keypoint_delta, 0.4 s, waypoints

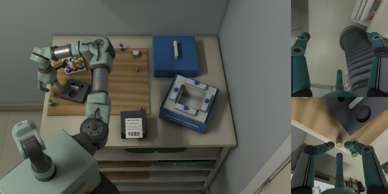R -403 1453 967, 0 100 0, 8 0 -100, 28, tips 0 -22 147, 19 11 147, -19 11 147. L -625 1277 646, 0 100 0, 67 0 74, 142, tips 0 82 147, 71 -41 147, -71 -41 147. Base. Camera 2362, 3 84 54, 100 -4 0

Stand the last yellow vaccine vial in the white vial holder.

R501518500498500505499501496i500500500m500500500 L500500500500500500500500500 B500500500
